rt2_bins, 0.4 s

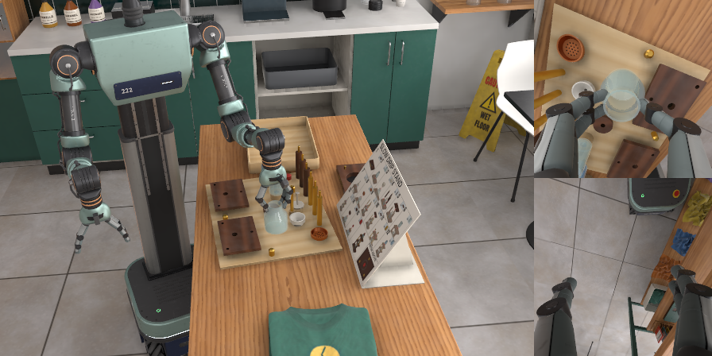R 458 -275 116, 0 0 -100, 0 100 0, 126, tips 0 -75 146, 12 74 147, -12 74 147. L 544 268 138, 5 1 -100, 9 -100 0, 39, tips 0 28 145, 12 -28 146, -12 -28 146. Base. Camera 1926 -301 1230, -78 31 -55, 39 92 -4

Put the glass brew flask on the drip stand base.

0 128 128 128 128 128 128 0 128 128 128 128 128 128 128 128 128 123 171 187 134 95 132 207 128 128 128 128 128 128 128 128 128 128 128 128
